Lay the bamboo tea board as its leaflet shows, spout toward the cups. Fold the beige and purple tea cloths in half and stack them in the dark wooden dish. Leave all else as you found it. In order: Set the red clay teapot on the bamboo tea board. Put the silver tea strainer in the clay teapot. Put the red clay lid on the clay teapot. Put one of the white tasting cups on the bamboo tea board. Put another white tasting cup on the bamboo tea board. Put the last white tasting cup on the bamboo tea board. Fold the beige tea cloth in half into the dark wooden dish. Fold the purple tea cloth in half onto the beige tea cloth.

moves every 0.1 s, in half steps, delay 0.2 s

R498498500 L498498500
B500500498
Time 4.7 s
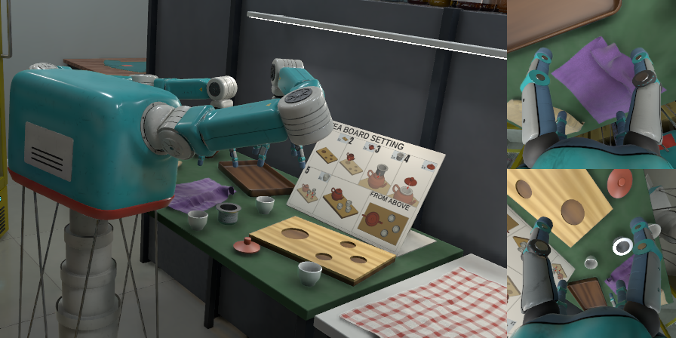C518 R523611610499600499422500562126t500427623i572500623m500572623r428500623e531566538 L483635682501600500579499438126t500573623i573500623m500427623r427500623e420594714

R500498498 B500500492
L500496498 B499500482
B498500472
R496496496 L499496494 B498499464
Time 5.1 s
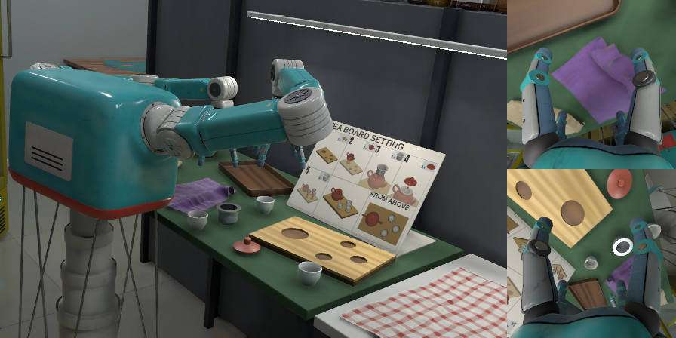C518 R524611608499600499422500563126t500427623i572500623m500572623r428500623e530566538 L484635681501600500578499437126t500573623i573500623m500427623r427500623e420594714

B498498457
R500498500 B497497450
R500498498 B497495443
L500496498 B497494436
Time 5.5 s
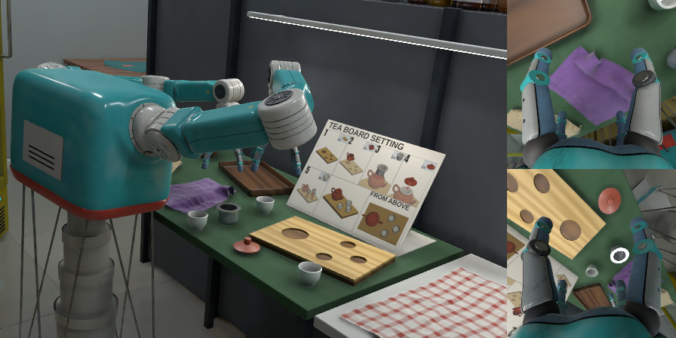C518 R521611595499600499430500571126t500427623i572500623m500572623r428500623e521566526 L489635672501600500571500429126t500573623i573500623m500427623r427500623e429594712

B496492431
B496490425
R498498498 B496488421
R500498498 B496486417
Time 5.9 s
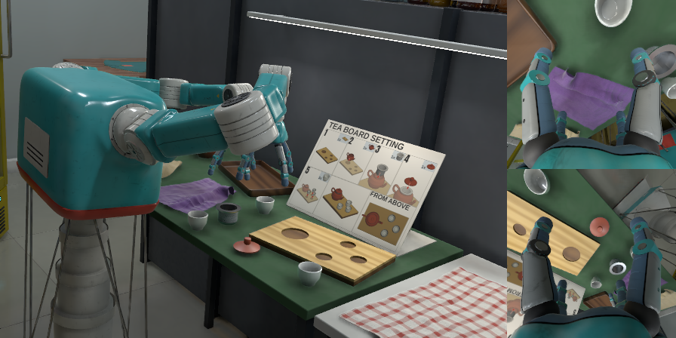C518 R513611575499600500444500583126t500427623i572500623m500572623r428500623e501565507 L497635655501600500556500417126t500573623i573500623m500427623r427500623e444594706

B496483416
L500498498 B496481413
B496478412
B497476410
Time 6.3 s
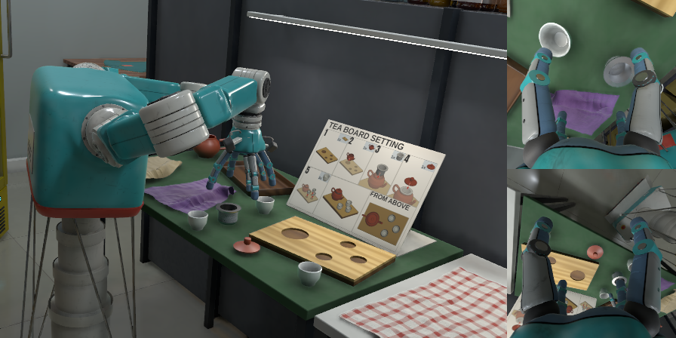C518 R499611551499600500464500593126t500427623i572500623m500572623r428500623e472564489 L502635634501600500536500407126t500573623i573500623m500427623r427500623e462594696

B499474409
R500498498 B501471413
B502469424
B502466440
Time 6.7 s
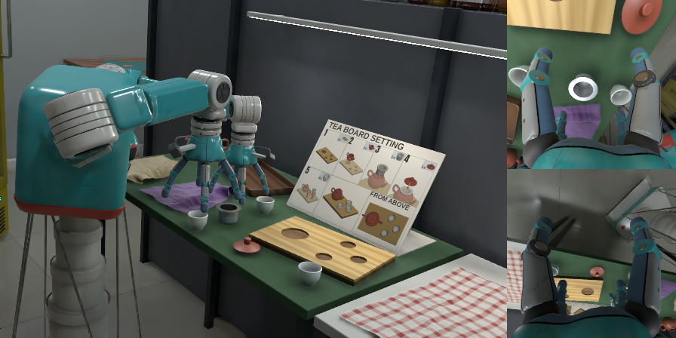C518 R478611530499600500489500599126t500427623i572500623m500572623r428500623e437564477 L501635609501600500511500401126t500573623i573500623m500427623r427500623e478594680

R502498502 B501464450
B500463449
R500498500 B500461449
B500459453
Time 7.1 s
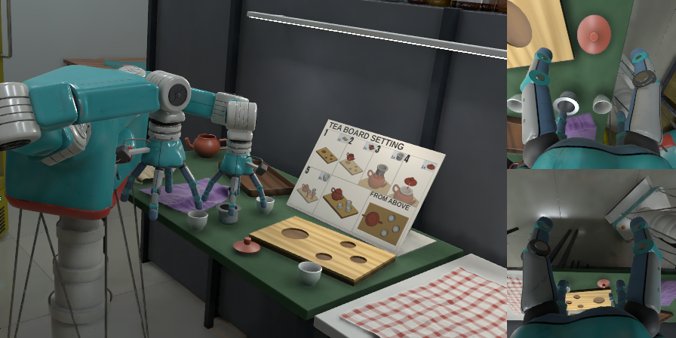C518 R461611518499600500508500600126t500427623i572500623m500572623r428500623e407563474 L499635592501600500492500400126t500573623i573500623m500427623r427500623e490594664

L500498500 B501458465
B500456480
B500455487
L498498502 B500455489
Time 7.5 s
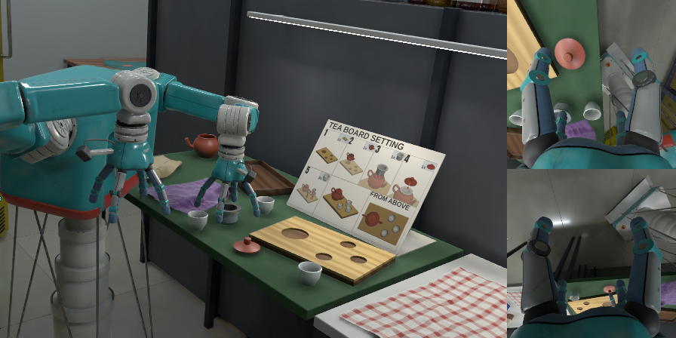C518 R449611511499600500521500598126t500427623i572500623m500572623r428500623e388564475 L496635579501600499479500402126t500573623i573500623m500427623r427500623e497594651

R498498500
L500498502
hold
hold
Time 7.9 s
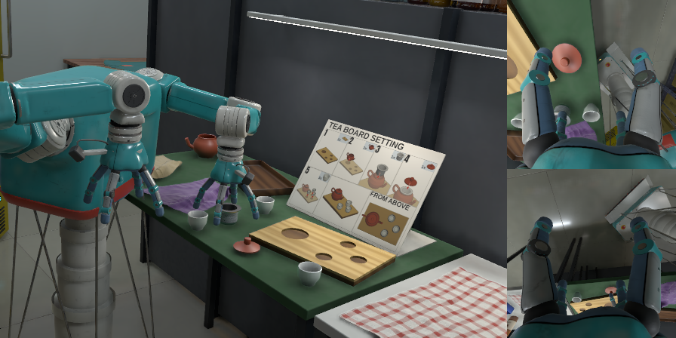C518 R447611511499600500523500597126t500427623i572500623m500572623r428500623e384565475 L495635577501600499477500403126t500573623i573500623m500427623r427500623e499594648

hold
hold
hold
L500498518e510492521 B500500500
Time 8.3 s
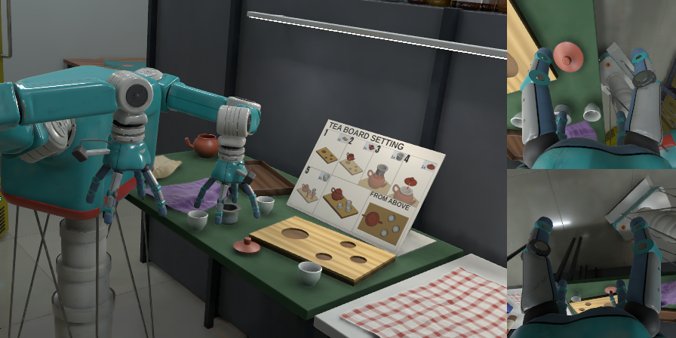C518 R448611511499600500523500597126t500427623i572500623m500572623r428500623e386565475 L496635578501600499477500403126t500573623i573500623m500427623r427500623e498594649

L498496538e518486538
L499494564500502500500e525488563
R494498499 L499494584500504500500
L497492600500504500500e526486597
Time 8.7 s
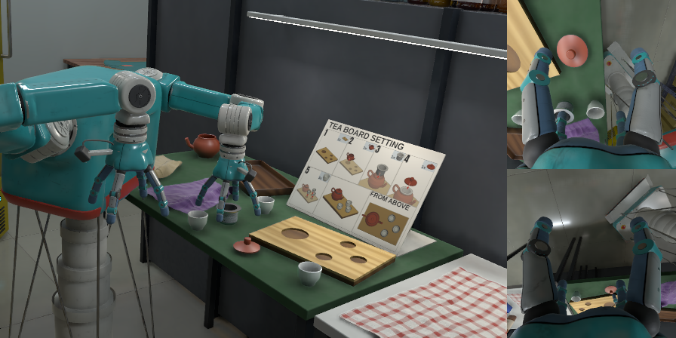C518 R449611511499600500522500597126t500427623i572500623m500572623r428500623e387565475 L496635584501600499477499403126t500573623i573500623m500427623r427500623e500592653

R498496502 L501492609500504500500e521480607
L500494611502504502500e513492608
L498496610502504502500
L500492611
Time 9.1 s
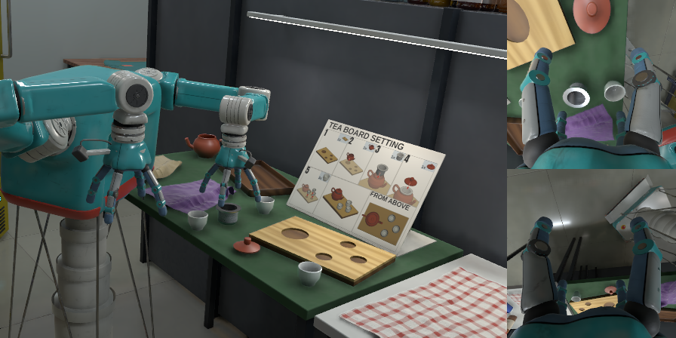C518 R448611511499600500523500597126t500427623i572500623m500572623r428500623e385564475 L496634606501600499474499403126t500573623i573500623m500427623r427500623e506589674

L500492611500504500500
R500498500 L500494611
L500494611502504502500
L499494608
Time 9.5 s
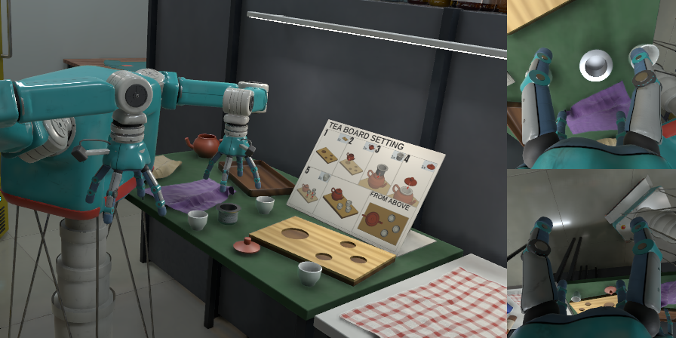C518 R447611511499600500523500597126t500427623i572500623m500572623r428500623e385564475 L496633630501600499471499404126t500573623i573500623m500427623r427500623e505589698

L499494608502504500500
L496494610500504500500
L494494610
L492494610500502500500
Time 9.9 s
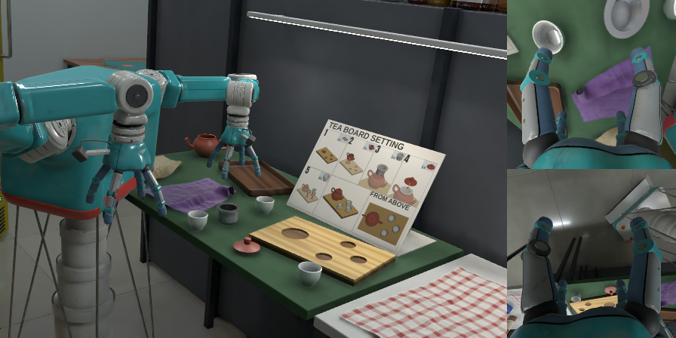C518 R448611511499600500523500597126t500427623i572500623m500572623r428500623e386565475 L497632653500600500469500405126t500573623i573500623m500427623r427500623e497587722

L491494608500504500500
L486494609
L484494611500502500500
L482494611500502500500
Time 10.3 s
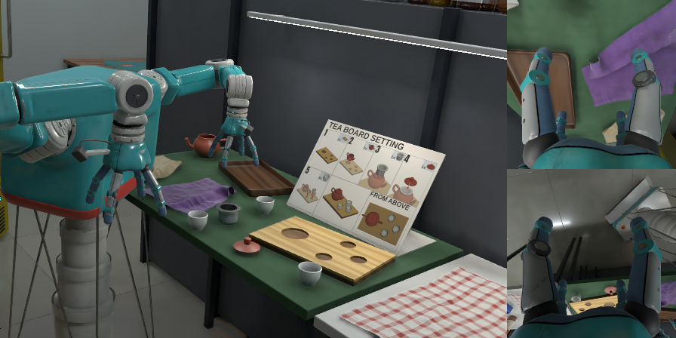C518 R448611511499600500523500597126t500427623i572500623m500572623r428500623e385565475 L495632677500600500466500406126t500573623i573500623m500427623r427500623e478581744

L482494609500502500500
L480494609500502500500
L480494609500504500500
L478492608
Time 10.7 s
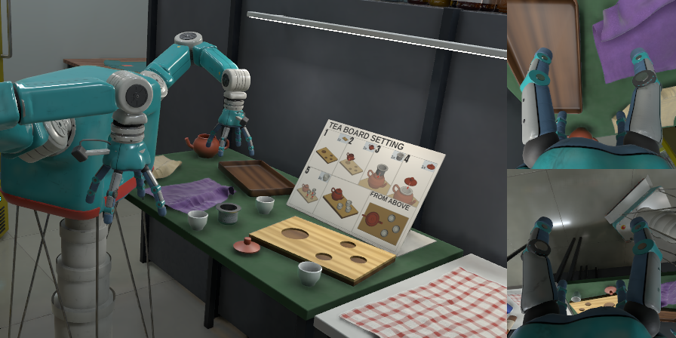C518 R448611511499600500523500597126t500427623i572500623m500572623r428500623e386565475 L491631701500600500465500406126t500573623i573500623m500427623r427500623e450564756

L474494608502504498500e414454481
L470494607e423472482
L468494607500504500500
L467494605500504500500
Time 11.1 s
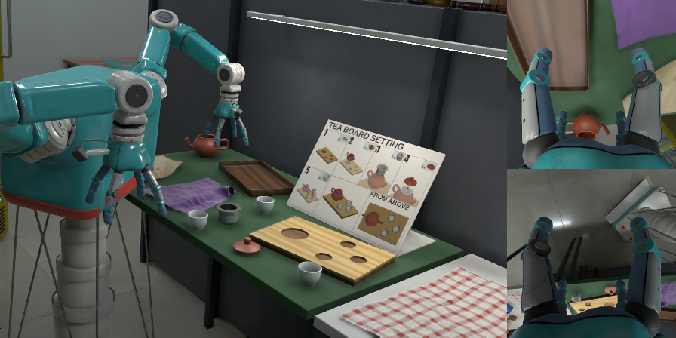C518 R448611511499600500523500597126t500427623i572500623m500572623r428500623e386565475 L486630724500600500463500407126t500573623i573500623m500427623r427500623e428549752

L465494603500504500500
L465494605500504500500
L465494603502506500500
L466494597
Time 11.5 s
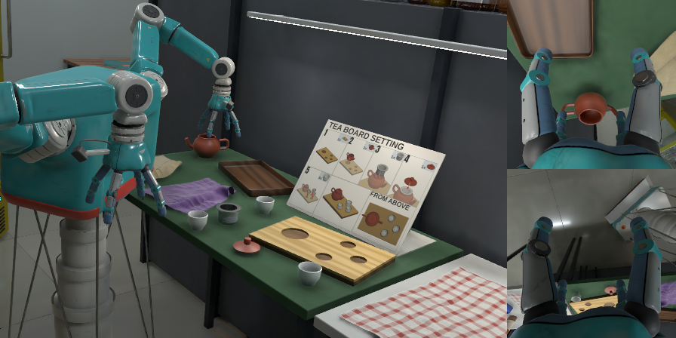C518 R447611511499600500523500597126t500427623i572500623m500572623r428500623e385565475 L479629747500600499461500408126t500573623i573500623m500427623r427500623e415544748

L468494589500504500500
L477496568
L485498547
R500498500 L491498523502502500500
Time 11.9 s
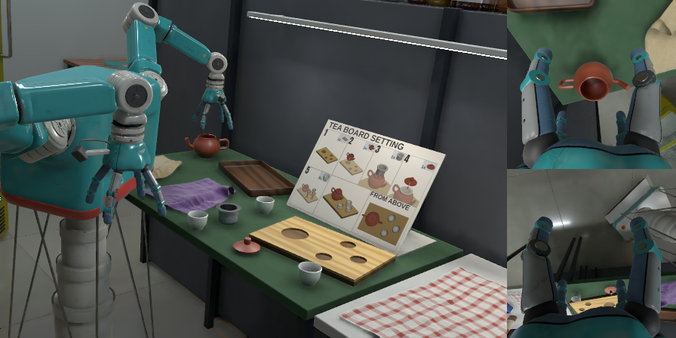C518 R447611511499600500523500597126t500427623i572500623m500572623r428500623e385565475 L472628767500600499458500409126t500573623i573500623m500427623r427500623e410545747

hold
hold
hold
hold
